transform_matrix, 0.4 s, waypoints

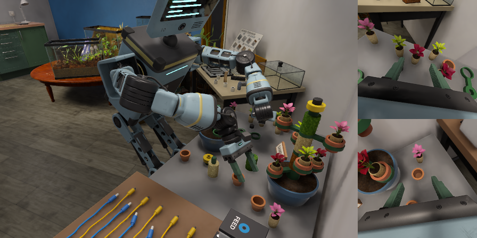R 656 -240 826, 61 -16 -78, -25 -97 1, 69. L 559 247 793, -16 82 -55, 98 20 0, 64. Base. Camera 800 -826 1373, -52 69 -50, 81 59 -2
right matrix: 0.756 -0.246 0.606 0.656 -0.187 -0.969 -0.160 -0.240 0.627 0.008 -0.779 0.826; gripper: 0.069
left matrix: -0.113 0.980 -0.165 0.559 0.541 0.200 0.817 0.247 0.833 0.003 -0.553 0.793; gripper: 0.064
base: 0.000 0.000 0.000

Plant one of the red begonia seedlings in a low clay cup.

right matrix: 0.761 -0.053 0.647 0.688 -0.036 -0.999 -0.040 -0.254 0.648 0.007 -0.761 0.801
left matrix: -0.113 0.980 -0.163 0.560 0.542 0.198 0.816 0.247 0.832 0.004 -0.554 0.793
